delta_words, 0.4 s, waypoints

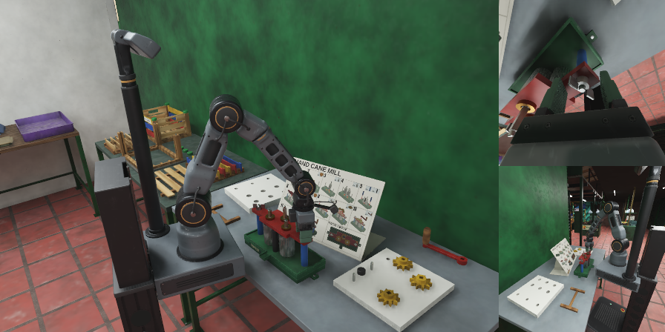R 131 753 1124, -1 100 0, 9 0 -100, 56. Base. Camera 918, -3 40 92, 100 7 0

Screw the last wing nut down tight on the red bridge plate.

R right 0 ccw 52 tipleft 1
